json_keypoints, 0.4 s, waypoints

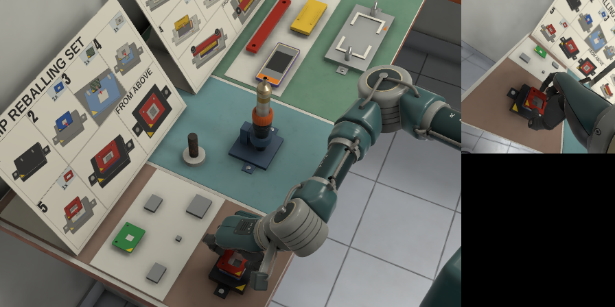R 421 169 815, 1 0 -100, 96 28 1, 27, tips 16 19 107, 17 76 108, 6 44 63, -11 43 56, -22 42 51. Base. Camera 55 549 1900, 41 -41 -82, -71 -70 0
{"arm": {"points": [420.1, 169.1, 934.6, 398.7, 162.2, 814.5, 443.3, 175.4, 814.8], "thumb": [16.5, 18.6, 107.0], "index": [16.9, 75.7, 108.0], "middle": [6.4, 44.5, 62.8], "ring": [-10.6, 42.6, 56.0], "little": [-22.2, 42.4, 50.8]}, "base": [0.0, 0.0, 0.000]}

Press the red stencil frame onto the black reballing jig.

{"arm": {"points": [420.7, 168.4, 930.6, 406.1, 164.3, 810.6, 435.8, 173.4, 810.7], "thumb": [16.6, 27.9, 104.8], "index": [17.3, 64.5, 104.8], "middle": [6.4, 44.5, 62.7], "ring": [-10.8, 42.8, 55.8], "little": [-21.7, 41.9, 51.1]}, "base": [0.1, 0.1, 0.000]}
